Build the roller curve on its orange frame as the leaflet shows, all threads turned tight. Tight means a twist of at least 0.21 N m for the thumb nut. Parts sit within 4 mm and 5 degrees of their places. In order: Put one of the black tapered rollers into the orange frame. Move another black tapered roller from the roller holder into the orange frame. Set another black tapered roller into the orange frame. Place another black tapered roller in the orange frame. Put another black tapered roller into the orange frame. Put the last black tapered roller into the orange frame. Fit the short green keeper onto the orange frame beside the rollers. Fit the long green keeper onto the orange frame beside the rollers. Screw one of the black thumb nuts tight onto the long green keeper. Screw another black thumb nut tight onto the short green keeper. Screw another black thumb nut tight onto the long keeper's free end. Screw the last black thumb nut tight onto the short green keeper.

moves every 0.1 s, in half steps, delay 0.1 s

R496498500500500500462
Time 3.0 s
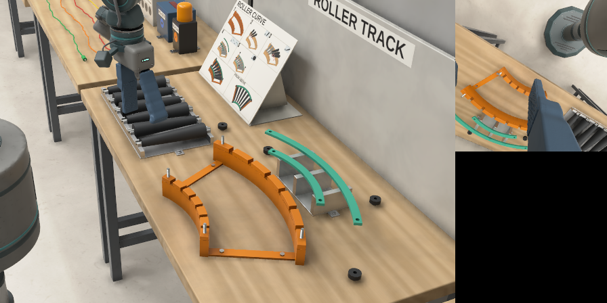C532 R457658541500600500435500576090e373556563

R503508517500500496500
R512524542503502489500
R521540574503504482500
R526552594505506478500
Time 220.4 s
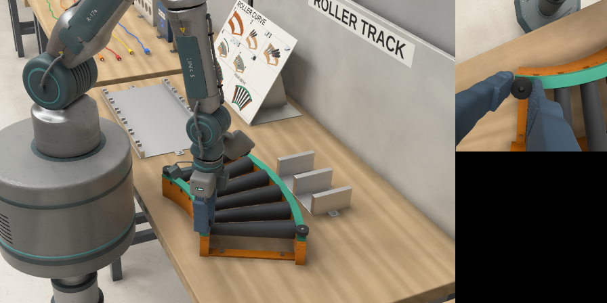C532 R497729539499600500535500594026e470575551

R507500489499618498500
R504500488497618499500
R501500487497618499500
R499500487497618499500
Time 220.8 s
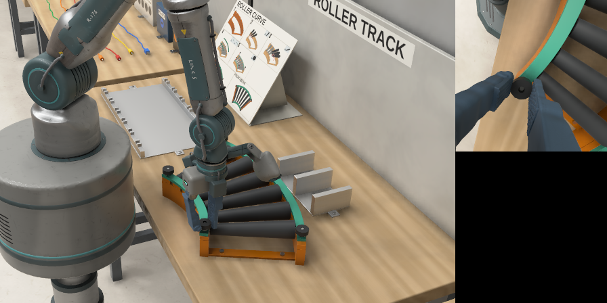C532 R499729537500600501593500536026e470575549

R496500486498618501500
R493500485498618501500
R490500488498618501500
R486500490498618501500
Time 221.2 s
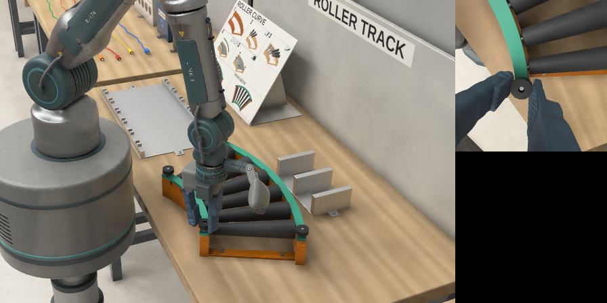C532 R499729534501600501589500454026e469575548

R486500492499616503500
R484500493499614503500
R485500498499606503500
R486500500499590503514
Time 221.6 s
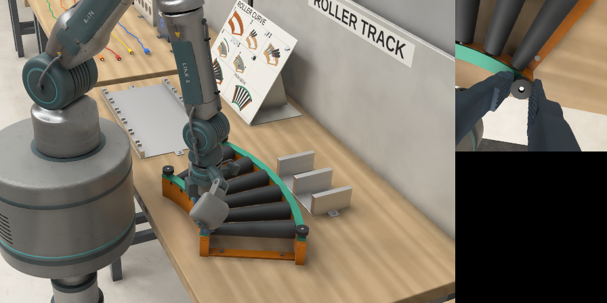C532 R497729533501600500525500403026e468575547

R490500499499554503500
R494500501501520502500
R497498502501504502500
hold
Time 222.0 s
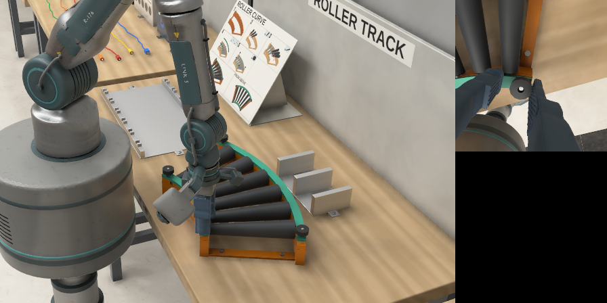C532 R495729533501600500483500402040e468575546

hold
R500496496500480500500
R502494492500456500500
R508494495500424500500
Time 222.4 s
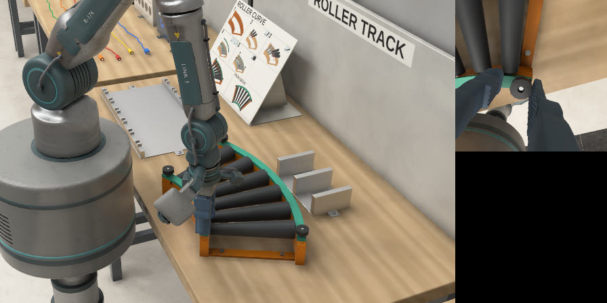C532 R495729532500600500487500401040e468575546

R514496500502398499500
R516498507502382499500
R514498510500380500500
R509498514499380498500
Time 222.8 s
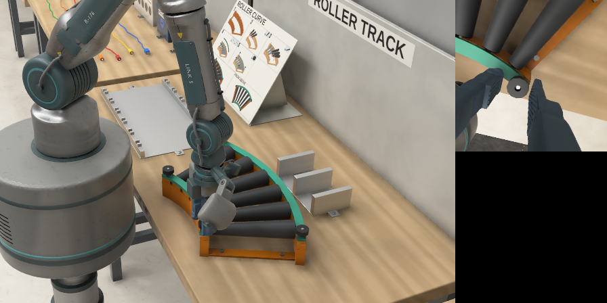C532 R498729532500600500552501414040e469576546

R508498516501380497500
R503498517502380499500
R500498519502380499500
R496498519502380499500
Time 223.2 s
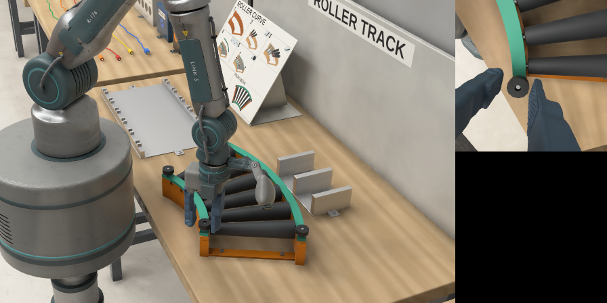C532 R500729535500600500599500485040e470576549

R491498520502382499500
R487498517500382500500
R485496514500380500500
R483496511502380499500
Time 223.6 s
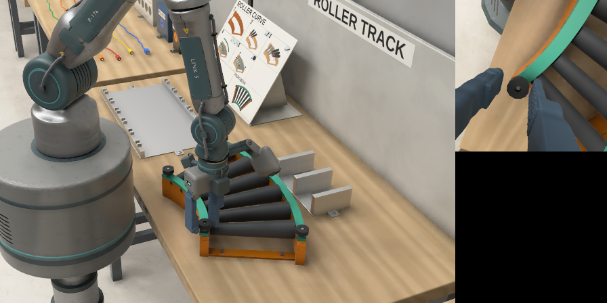C532 R499729539500600500576500565040e471575551

R481498507503380501500
R478498502500380500500
R478498499500380500500
R478498495501380502500
